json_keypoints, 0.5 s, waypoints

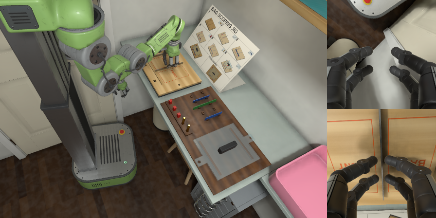R 463 138 935, 1 1 -100, -24 97 1, 11, tips 19 -14 146, 18 13 146, -18 13 146, -18 -13 146. L 169 241 600, -2 13 -99, -84 53 9, 29, tips 18 23 147, 18 -22 147, -18 -22 147, -18 23 147. Base. Camera 166 -769 1817, 18 55 -81, 98 -20 8
{"right": {"points": [461.9, 136.9, 1054.6, 466.5, 123.5, 934.4, 459.1, 153.3, 934.8], "thumb": [18.5, -13.5, 146.0], "index": [18.4, 13.2, 146.4], "middle": [-18.4, 12.7, 146.1], "ring": [-18.4, -12.5, 146.4]}, "left": {"points": [171.3, 225.4, 719.2, 148.2, 254.7, 602.5, 189.8, 228.2, 598.1], "thumb": [18.4, 23.0, 146.6], "index": [18.4, -22.4, 146.6], "middle": [-18.4, -22.4, 146.6], "ring": [-18.4, 22.9, 146.6]}, "base": [0.0, 0.0, 0.000]}

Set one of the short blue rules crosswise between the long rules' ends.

{"right": {"points": [454.1, 89.6, 1084.4, 485.2, 81.4, 967.7, 477.4, 112.7, 967.8], "thumb": [18.5, -14.8, 146.2], "index": [18.4, 14.1, 146.2], "middle": [-18.4, 14.0, 146.4], "ring": [-18.4, -14.3, 146.6]}, "left": {"points": [171.2, 225.3, 719.2, 148.3, 254.7, 602.5, 189.8, 228.3, 598.1], "thumb": [18.4, 22.6, 146.3], "index": [18.4, -22.7, 146.4], "middle": [-18.4, -22.7, 146.4], "ring": [-18.4, 22.5, 146.2]}}
